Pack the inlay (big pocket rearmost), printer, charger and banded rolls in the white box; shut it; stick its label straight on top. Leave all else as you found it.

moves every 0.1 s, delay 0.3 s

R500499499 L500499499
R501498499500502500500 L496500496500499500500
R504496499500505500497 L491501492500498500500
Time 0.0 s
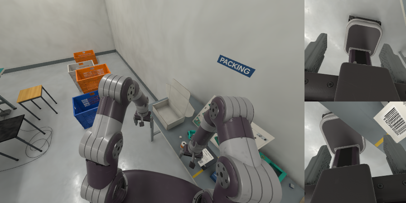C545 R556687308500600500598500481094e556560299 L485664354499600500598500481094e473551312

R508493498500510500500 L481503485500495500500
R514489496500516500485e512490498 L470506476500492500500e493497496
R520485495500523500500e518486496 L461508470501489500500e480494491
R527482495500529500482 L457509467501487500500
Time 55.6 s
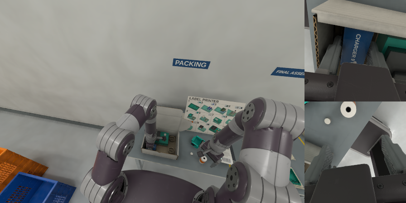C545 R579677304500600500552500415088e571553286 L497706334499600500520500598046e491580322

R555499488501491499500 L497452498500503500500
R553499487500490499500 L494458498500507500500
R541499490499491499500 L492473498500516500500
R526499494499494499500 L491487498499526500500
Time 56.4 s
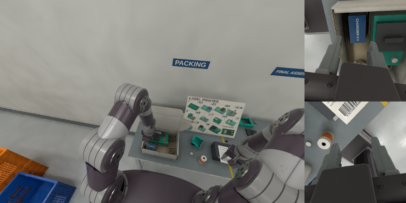C545 R610677299499600500566500425054e589556279 L493682333500600500553500585046e482559311

L485497496500538501500
L485497496500538500503
L485497496500538500500
L485496496500538500500
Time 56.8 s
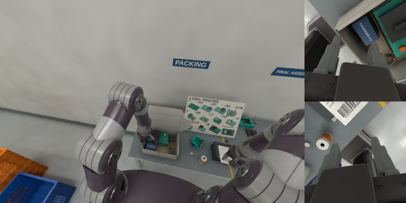C545 R610677299500600500567500426054e589556279 L487681332500600500590500544049e478557311

L485496496500538500500
L485496496500538500500
L484497496500538501500
L484497496500538501503
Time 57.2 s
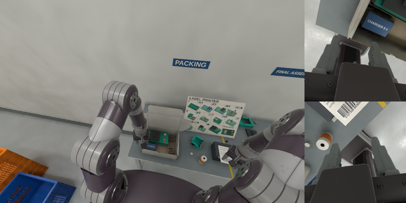C545 R610677299500600500567500426054e589556279 L481680330500600500600500490052e474555310

L485497496501538500500
Re499500500 L485497496501538500500e491495501
L485497496500535501500
L486497496500532501500
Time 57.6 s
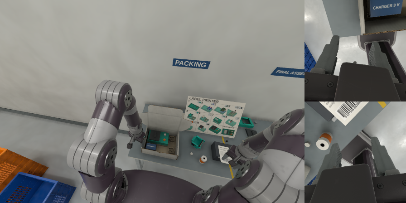C545 R610677299500600500567500426054e589556279 L475679329500600500579500439055e470554309

L489497497500527500500
L492497497500521500500
L494498498500514500500
L496499498500508500500
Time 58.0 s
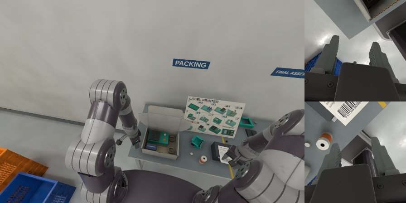C545 R610677299500600500567500426054e589556279 L469678328501600500539500408055e466553309

L498499499500504500500
hold
hold
L499500499
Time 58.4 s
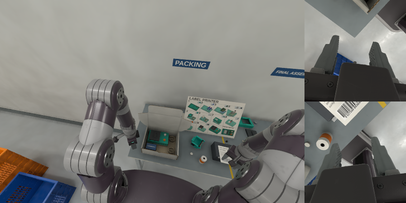C545 R610677299500600500567500426054e589556279 L468678327501600500529500404055e465553309

hold
B500494500
B500484500
B500472500
B500461500
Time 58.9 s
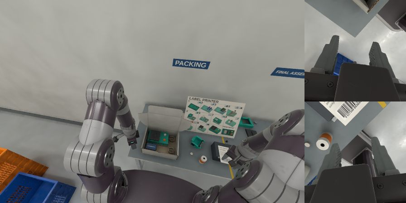C545 R610677299500600500567500426054e590556279 L468678327501600500529500404055e466553309

L504498498501500501500 B499451500
R503500499 B499444500
B500438500
B500434500
